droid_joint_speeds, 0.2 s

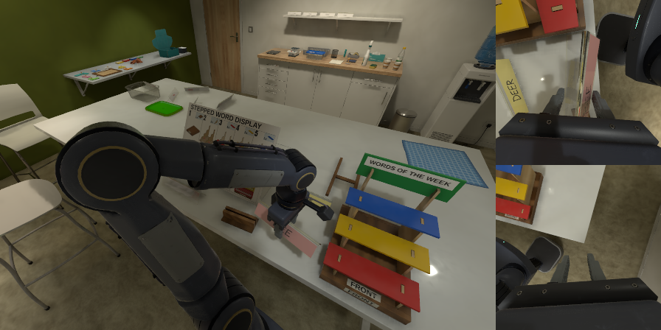R joints 26 10 18 56 -9 100 -55, 446 -391 337, 23 20 -95, 65 -76 0, 34. L joints 3 -8 7 123 -22 63 -71, 310 251 114, 6 1 -100, -99 -11 -6, 54. Torso joints 592. Base. Head 51 40. Camera 24 61 616, 48 60 -64, 78 -62 0

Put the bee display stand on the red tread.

[0.03, 0.01, -0.01, -0.01, 0.02, 0.00, -0.03, 0.69, -0.02, 0.00, 0.03, 0.00, -0.01, 0.01, 0.04, 0.54, 0.000, 0.001, 0.004, 0.00, 0.00, 0.00]
